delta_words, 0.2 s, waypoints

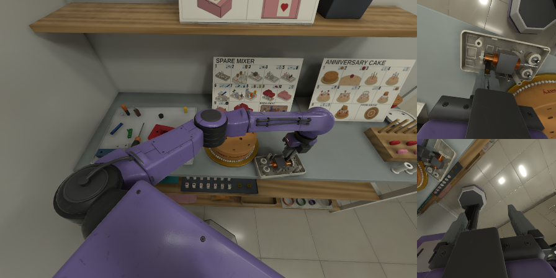R 424 249 13, 0 100 0, 86 0 -52, 94. L 339 561 317, 0 100 1, -99 1 -10, 11. Base. Head 31 55. Camera 624, 0 82 57, 100 0 0

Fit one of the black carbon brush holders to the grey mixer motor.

R right 0 L right 1 down 9 near 2 tipaway 0 close 11 B500500500 E499500
